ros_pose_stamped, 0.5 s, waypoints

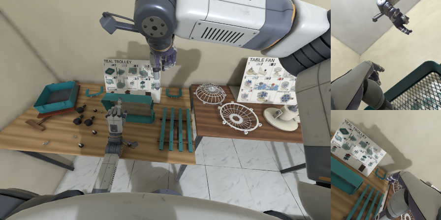R 479 56 397, 0 0 -100, 100 0 0, 96, tips 15 -12 123, 23 106 124, 6 106 125, -10 40 67, -21 39 60. L 501 261 193, 99 1 13, 13 6 -99, 72, tips 15 12 123, 15 -105 124, 6 -44 74, -10 -40 66, -21 -39 59. Base. Head 5 49. Camera 127 6 619, 65 5 -76, 8 -100 0
right_pose: {position: {x: 0.4787, y: 0.0563, z: 0.3973}, orientation: {x: -0.708, y: -0.707, z: -0.001, w: 0.000}}
right_gripper: {position: 0.0960}
right_thumb: {thumb_x: 0.0151, thumb_y: -0.0123, thumb_z: 0.1230}
right_index: {index_x: 0.0232, index_y: 0.1055, index_z: 0.1243}
right_middle: {middle_x: 0.0059, middle_y: 0.1063, middle_z: 0.1253}
right_ring: {ring_x: -0.0098, ring_y: 0.0398, ring_z: 0.0674}
right_little: {little_x: -0.0209, little_y: 0.0391, little_z: 0.0601}
left_pose: {position: {x: 0.5012, y: 0.2606, z: 0.1935}, orientation: {x: -0.453, y: 0.478, z: -0.512, w: 0.551}}
left_gripper: {position: 0.0719}
left_thumb: {thumb_x: 0.0148, thumb_y: 0.0123, thumb_z: 0.1227}
left_index: {index_x: 0.0154, index_y: -0.1053, index_z: 0.1239}
left_middle: {middle_x: 0.0061, middle_y: -0.0438, middle_z: 0.0741}
left_ring: {ring_x: -0.0102, ring_y: -0.0403, ring_z: 0.0657}
left_little: {little_x: -0.0213, little_y: -0.0395, little_z: 0.0590}
base: {forward: 0.0000, left: 0.0000, turn_left: 0.000}
head: {pan: 0.082, tilt: 0.859}

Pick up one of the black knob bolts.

right_pose: {position: {x: 0.4795, y: 0.0574, z: 0.3892}, orientation: {x: -0.702, y: -0.712, z: -0.010, w: 0.030}}
right_gripper: {position: 0.0776}
right_thumb: {thumb_x: 0.0151, thumb_y: 0.0012, thumb_z: 0.1243}
right_index: {index_x: 0.0237, index_y: 0.0900, index_z: 0.1252}
right_middle: {middle_x: 0.0059, middle_y: 0.0934, middle_z: 0.1253}
right_ring: {ring_x: -0.0099, ring_y: 0.0398, ring_z: 0.0666}
right_little: {little_x: -0.0206, little_y: 0.0393, little_z: 0.0593}
left_pose: {position: {x: 0.5018, y: 0.2697, z: 0.2152}, orientation: {x: -0.474, y: 0.488, z: -0.489, w: 0.546}}
left_gripper: {position: 0.0495}
left_thumb: {thumb_x: 0.0148, thumb_y: -0.0051, thumb_z: 0.1246}
left_index: {index_x: 0.0148, index_y: -0.0935, index_z: 0.1256}
left_middle: {middle_x: 0.0061, middle_y: -0.0438, middle_z: 0.0740}
left_ring: {ring_x: -0.0102, ring_y: -0.0402, ring_z: 0.0656}
left_little: {little_x: -0.0217, little_y: -0.0395, little_z: 0.0584}
head: {pan: 0.083, tilt: 0.859}
